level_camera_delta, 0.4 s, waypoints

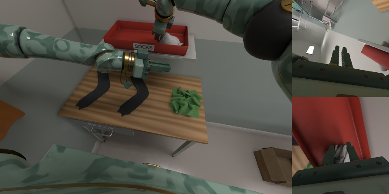R 59 255 561, -5 80 59, 27 -56 78, 36. L 74 265 323, 97 22 7, -11 17 98, 9. Base. Head 11 54. Camera 1434, 0 81 58, 100 0 0

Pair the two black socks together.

R492451452493504511505 L501500500500500500501 B500500500
